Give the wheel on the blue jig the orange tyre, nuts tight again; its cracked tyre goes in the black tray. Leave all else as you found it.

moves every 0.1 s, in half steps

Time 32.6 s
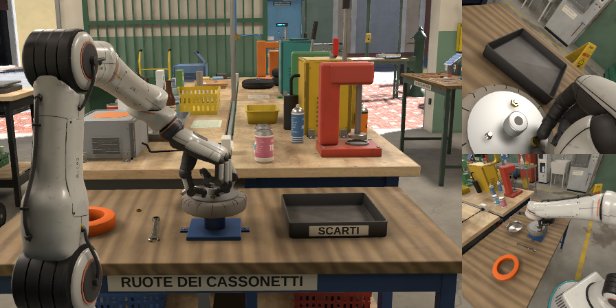C513 R486604578505600500600495507004t524549654i525587657m509562605r486557594l470555585e431512474

R514500526i501496499
R533496508
R527496483
R505498466
R500498458
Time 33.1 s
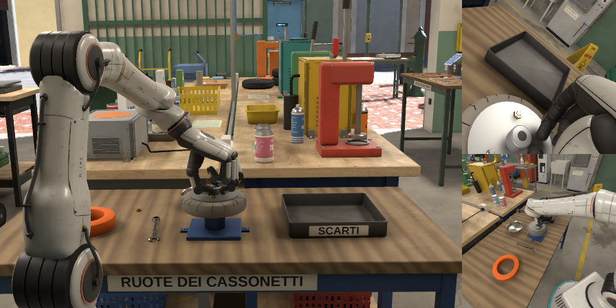C513 R490604581504600500600496508002t530549654i526584656m509562605r486557594l470555585e432512476

R500498455t494500500i499500500
R487502464
R465500486
R474500511
R496498531t501500500
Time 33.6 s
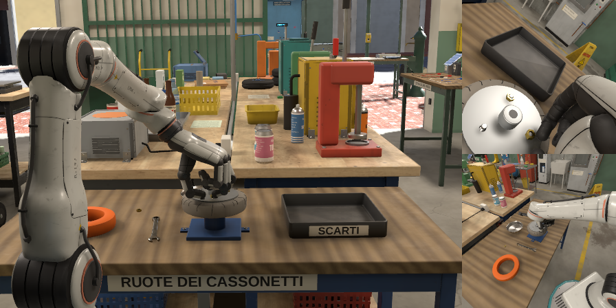C513 R485604575505600501600495508003t524549654i525584656m509562605r486557594l470555585e430511471

R503500538
R499500548i500499500
R515502528
R533496508i501497499
R525496484
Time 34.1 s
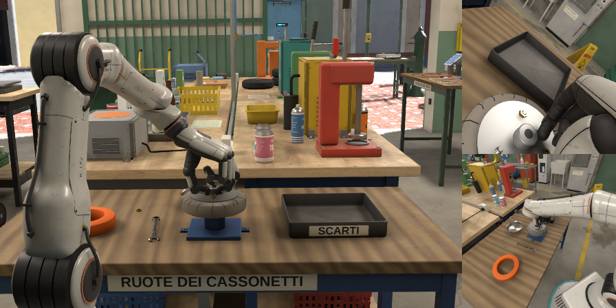C513 R489604583504600500600496508003t525549654i525585657m509562605r486557594l470555585e432513478

R505496466
R500498458
R502498454t494499500
R487502464
R465500486t497501500i499500500
